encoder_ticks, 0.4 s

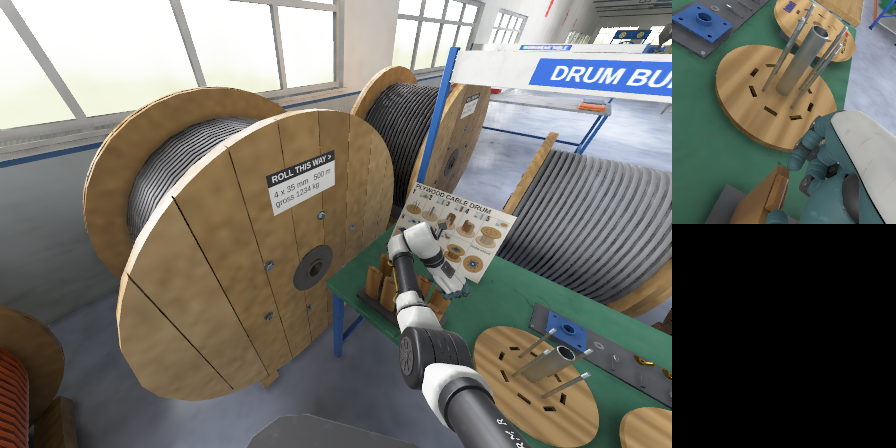R joints 45 -12 45 -43 -107 127, 557 -234 957, 14 -9 -99, -52 -85 0, 21, tips 17 22 107, 17 72 108, 6 43 74, -10 40 66, -22 39 60. Torso joints 450. Base. Head 12 39. Camera 77 15 1564, 76 16 -63, 21 -98 0
2565,1916,2563,1554,829,3492,21,17,22,107,17,72,108,6,43,74,-10,40,66,-22,39,60,450,0,0,2048,2183,2490

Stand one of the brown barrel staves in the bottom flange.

2560,1918,2540,1559,851,3510,21,17,22,107,17,72,108,6,43,74,-10,40,66,-21,39,60,450,0,0,2048,2183,2490
